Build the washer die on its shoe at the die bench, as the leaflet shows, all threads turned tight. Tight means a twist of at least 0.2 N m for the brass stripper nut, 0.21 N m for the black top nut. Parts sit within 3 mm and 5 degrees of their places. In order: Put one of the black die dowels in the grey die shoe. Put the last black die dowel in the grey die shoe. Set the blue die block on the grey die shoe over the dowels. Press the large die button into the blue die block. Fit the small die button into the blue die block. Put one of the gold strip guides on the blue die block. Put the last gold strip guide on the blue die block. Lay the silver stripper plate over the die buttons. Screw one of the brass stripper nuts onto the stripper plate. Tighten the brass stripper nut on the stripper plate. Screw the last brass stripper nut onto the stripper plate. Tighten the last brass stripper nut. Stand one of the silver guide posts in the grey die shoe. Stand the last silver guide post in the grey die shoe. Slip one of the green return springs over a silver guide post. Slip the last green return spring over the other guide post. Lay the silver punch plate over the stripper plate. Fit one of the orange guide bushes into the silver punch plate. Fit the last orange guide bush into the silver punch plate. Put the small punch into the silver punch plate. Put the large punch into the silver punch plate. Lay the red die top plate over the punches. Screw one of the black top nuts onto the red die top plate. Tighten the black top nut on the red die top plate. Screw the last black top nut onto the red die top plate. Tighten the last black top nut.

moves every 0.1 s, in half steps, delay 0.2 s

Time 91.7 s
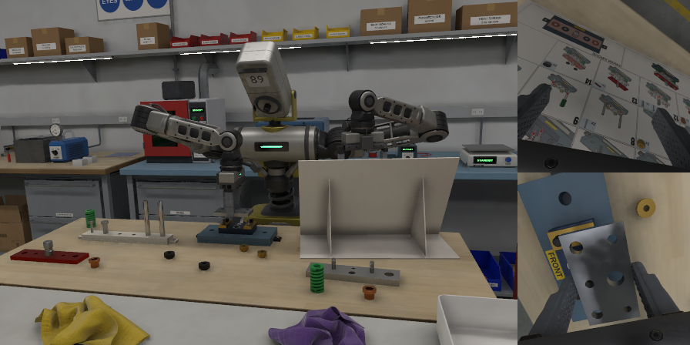C511 R478595581500600500475500403059e411523601 L572569568500600500599500510110e633537598

R504514510e502504496
R501516504e500508494
R499510501e500504497
R500502500
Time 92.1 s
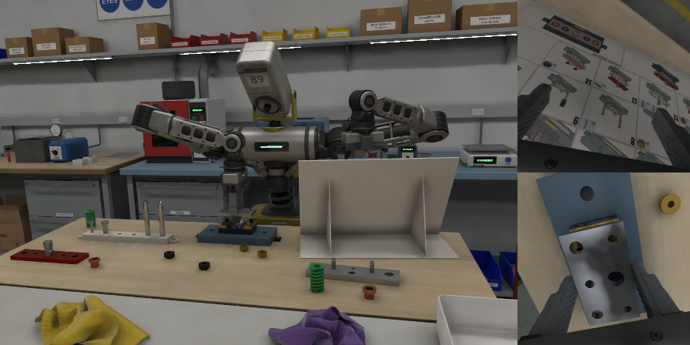C511 R479598584500600500475500403059e411524600 L572569568500600500599500510110e633537598

hold
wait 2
R500500500
R501504499
R501506499
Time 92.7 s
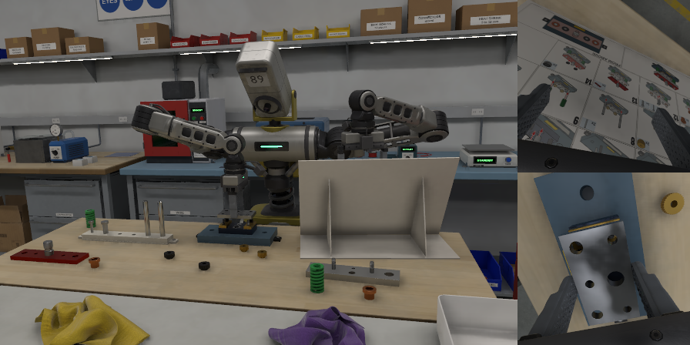C511 R479599584500600500475500403059e411524600 L572569568500600500599500510110e633537598

R500506500
R500508500
R500508500
R500508500
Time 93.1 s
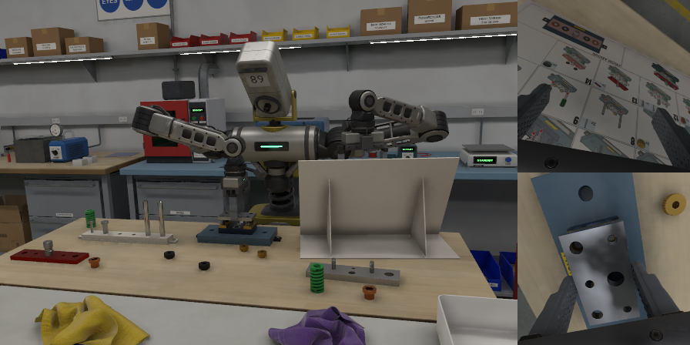C511 R479601584500600500475500403059e412525599 L572569568500600500599500510110e633537598

R500508500
R500508500
R500508500
R500508500
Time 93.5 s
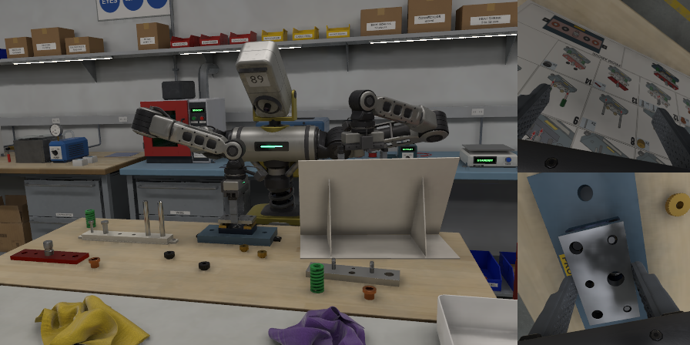C511 R479603584500600500475500403059e412526599 L572569568500600500599500510110e633537598

R500506500
R500504500
hold
hold
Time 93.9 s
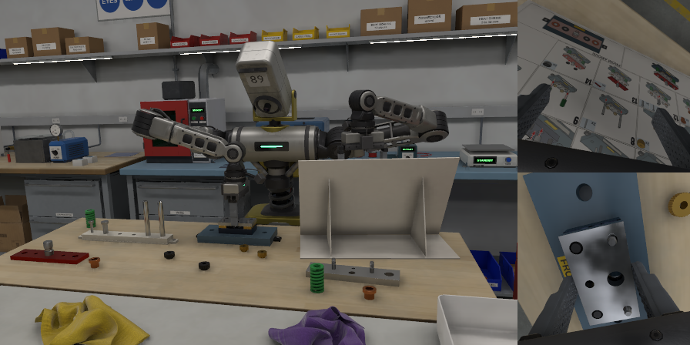C511 R479604584500600500475500403059e412527598 L572569568500600500599500510110e633537598

R500498500
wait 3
R500500500500500500510
R500500500500500500508
hold
hold
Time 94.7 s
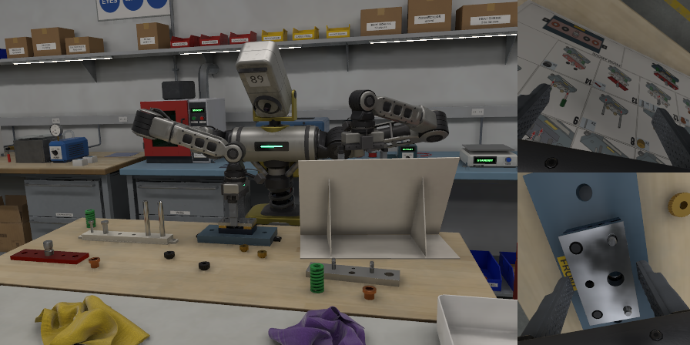C511 R479604584500600500475500403067e412527598 L572569568500600500599500510110e633537598

R500496500
R500486500
R500474500
R500460500
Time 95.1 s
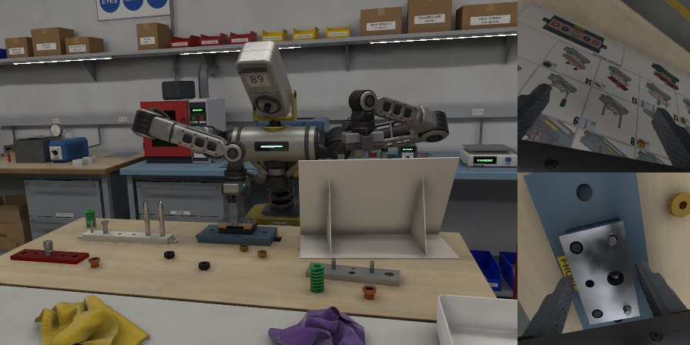C511 R479603584500600500475500403067e412526598 L572569568500600500599500510110e633537598

R503458494500492500500
R509472481500478500500
R517490463500458500472
R528500442500436500500
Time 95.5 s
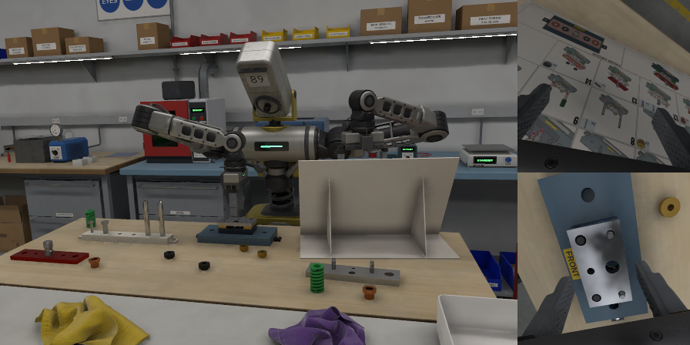C511 R480595582500600500483500401067e412524600 L572569568500600500599500510110e633537598

R536508427500420500500e540522461
R536518421500412500500e546528458
R538530420500408500500e549536458
R538540417500408500500e554544459
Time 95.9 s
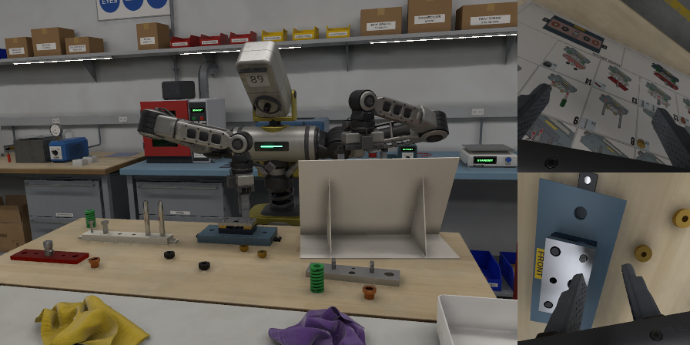C511 R487597567500600500538500408039e420529591 L572569568500600500599500510110e633537598

R538544420500410500500e555546463
R535542425499414499500e555542469
R528534436497426500500
R519522456497450500500
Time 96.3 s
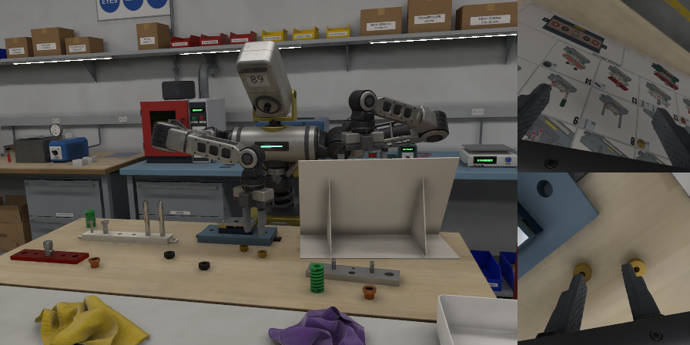C511 R495606550500600501588501452039e432538583 L572569568500600500599500510110e633537598

R511512476499474499500
R505506490499490499500
hold
hold
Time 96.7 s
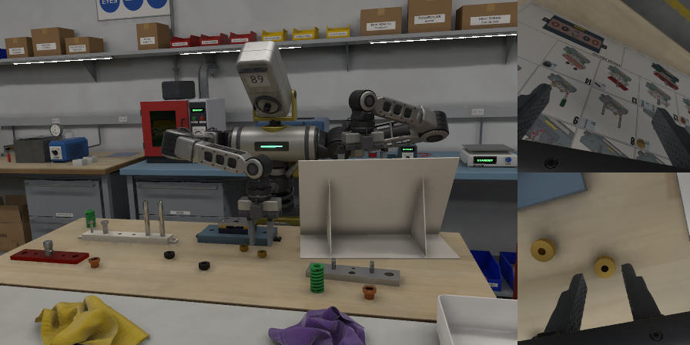C511 R497609543500600501597500475039e437542581 L572569568500600500599500510110e633537598

R499512501
R500526503
R501532501
R501530501
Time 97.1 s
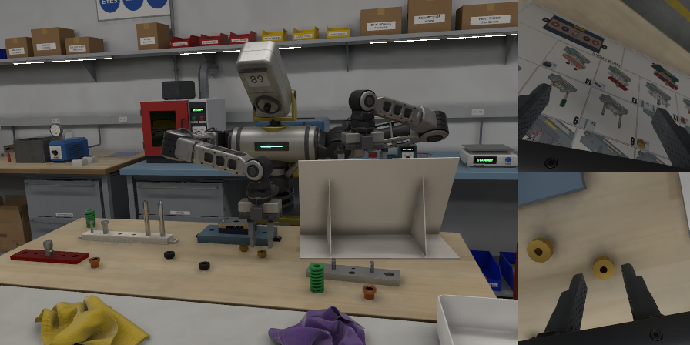C511 R497612544500600500597500475039e437543581 L572569568500600500599500510110e633537598

R500522500
R500512500500500500461
hold
hold
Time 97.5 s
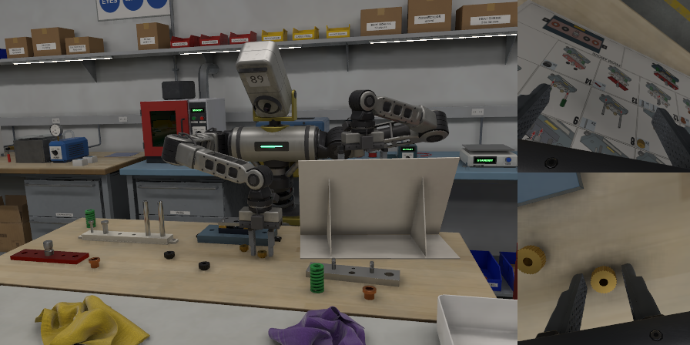C511 R497617544500600500597500475037e437546580 L572569568500600500599500510110e633537598

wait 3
R500498500
R500486500
R500470500
R499444501500496500500
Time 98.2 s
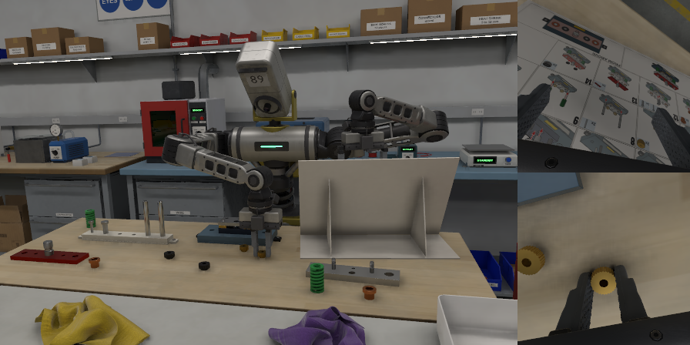C511 R498616544500600500597500475024e437545580 L572569568500600500599500510110e633537598

R497422508500492500500
R492418527501474501500
R487428545501454501500
R482454563500434500500
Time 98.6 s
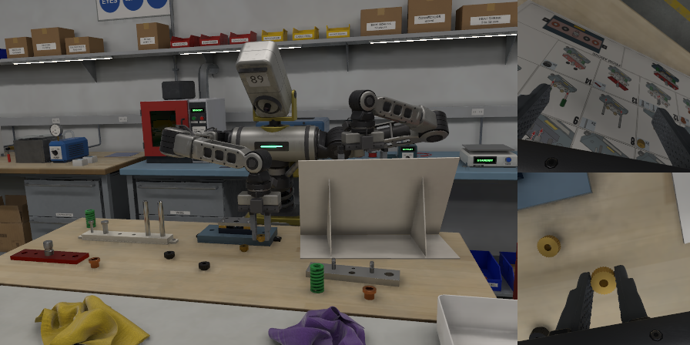C511 R497601546500600500599500485024e435538582 L572569568500600500599500510110e633537598

R475478577500422500500
R474494581500416500500e452496522
R475498582501414501500e459496521
R477500578501420501500e464500520
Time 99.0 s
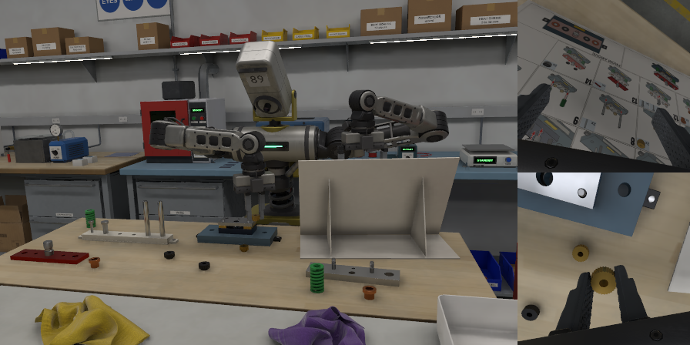C511 R492594562500600499592500540024e424535587 L572569568500600500599500510110e633537598

R480502567501430499500e465506518
R485506546501452499500
R492510527501474501500
R498516510501488501500
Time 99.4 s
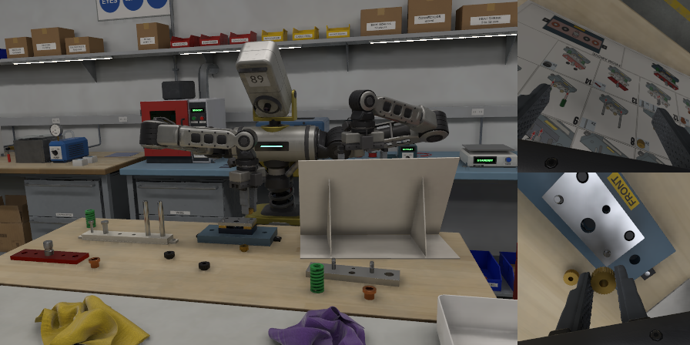C511 R488595577500600500560500580024e417535591 L572569568500600500599500510110e633537598

R500520503
R500514500
hold
hold
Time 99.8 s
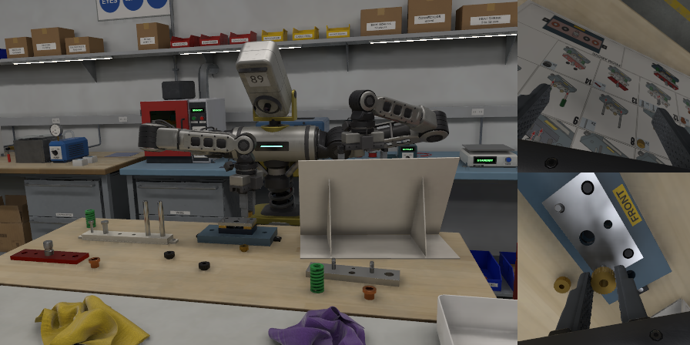C511 R488598578500600500556500583024e417537591 L572569568500600500599500510110e633537598

hold
R500502500
R500504500
R500506500
R500508500
R500510500
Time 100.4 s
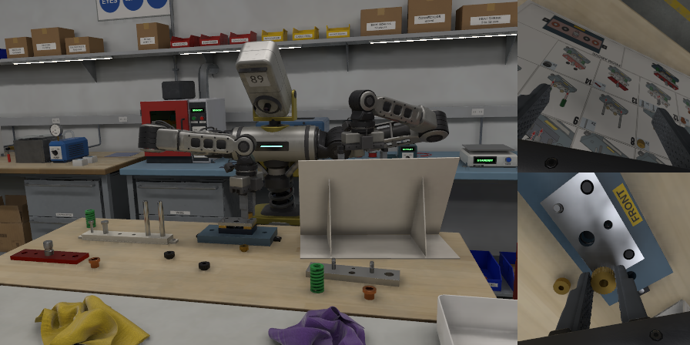C511 R488599578500600500556500583024e417538591 L572569568500600500599500510110e633537598

R499510501
R499508501
hold
hold
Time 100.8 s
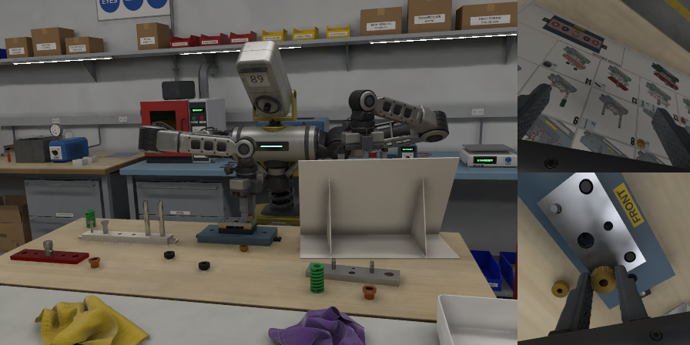C511 R488601578500600500556500583024e417539591 L572569568500600500599500510110e633537598

R499504499500528500500
R499504499500560500500
R500504500500586500500e501490501
R500504500500602500500
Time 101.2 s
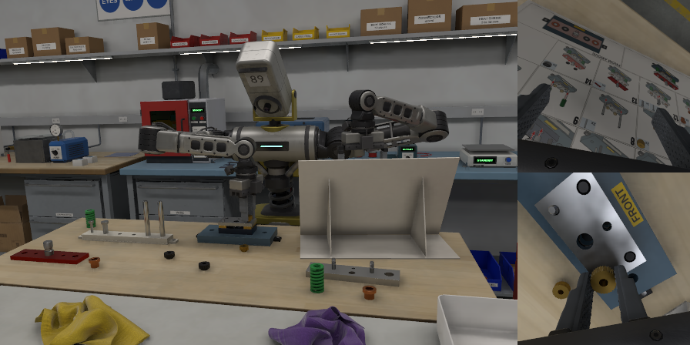C511 R488601578500600500567500574024e417538591 L572569568500600500599500510110e633537598

R500504500500610500500
R500504500500612500500e500484503
R500504500500612500500
R500504500500612500500
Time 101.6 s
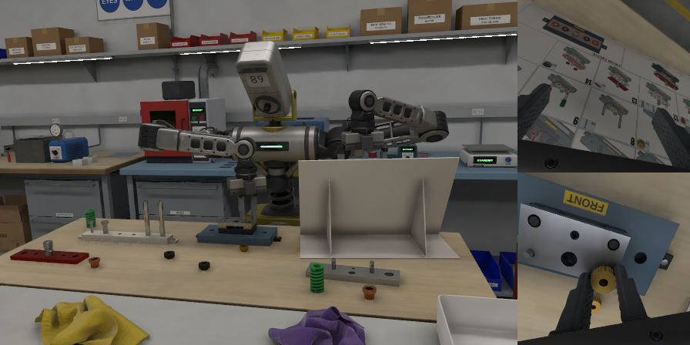C511 R487601578500600500600500507024e417535591 L572569568500600500599500510110e633537598

R500504500500612500500
R500504500500612500500
R501504499500614500500e504484502
R501504499500614500500
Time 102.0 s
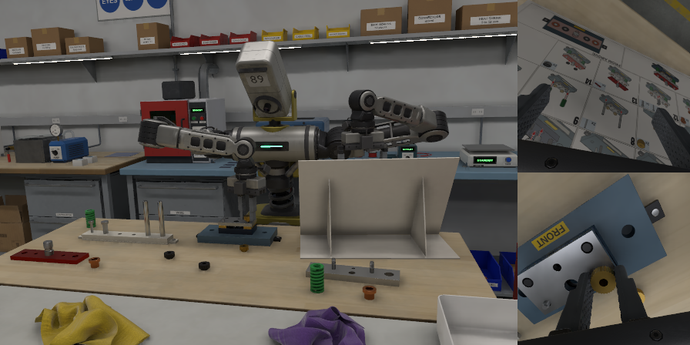C511 R487601578500600500572500430024e418533592 L572569568500600500599500510110e633537598

R501504499500612500500
R501504499500612500500e507484502
R501504499500612500500
R501504499500612500500
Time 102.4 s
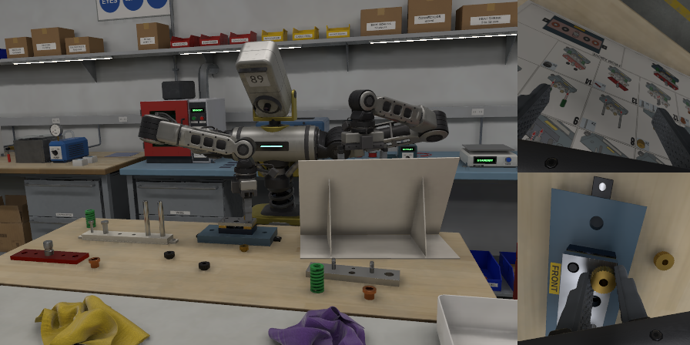C511 R487601578500600500496500400024e419529592 L572569568500600500599500510110e633537598

R501504499500612500500e510482502
R501504499500612500500
R501504499500612500500
R500504497500614500500
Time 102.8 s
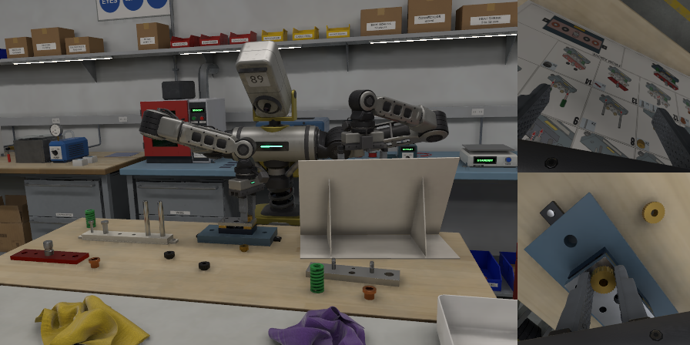C511 R487601578500600500423500436024e420526593 L572569568500600500599500510110e633537598

R500504497500614500500e510476505
R500504497500612500500
R500504497500612500500
R500504497500612500500
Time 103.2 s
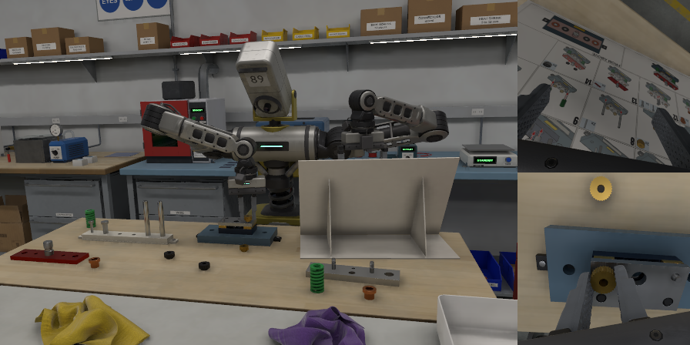C511 R487601578500600500401500515024e422521594 L572569568500600500599500510110e633537598

R500504497500612500500
R500504497500610500500e515472508
R499504499500594500500
R499504499500574500500
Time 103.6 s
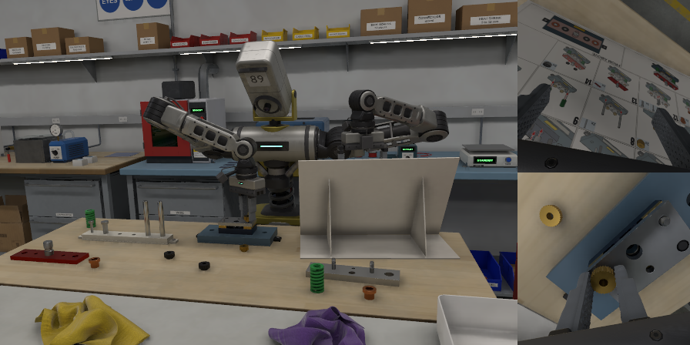C511 R488601578500600500445500584024e424516595 L572569568500600500599500510110e633537598

R499504499500542500500
hold
hold
R499502499500474500510
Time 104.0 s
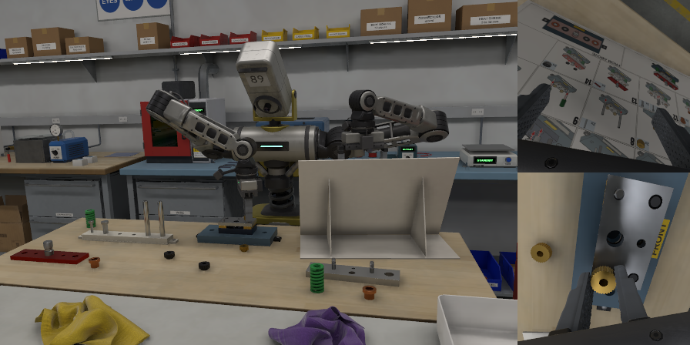C511 R488601578500600500486500599024e426514596 L572569568500600500599500510110e633537598

R499500499500442500507
R500500500500414500500
R500500500497396500500
R500500500500388500500
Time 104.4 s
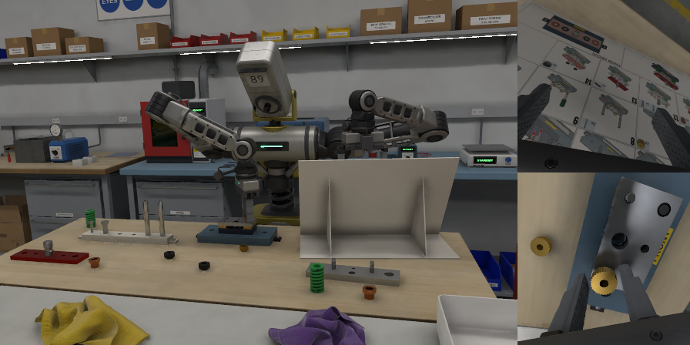C511 R487601578500600501458499591031e424517595 L572569568500600500599500510110e633537598

R500500500500386500500
R500500500500386500500e493518495
R500500500500386500500
R500500500500388500500
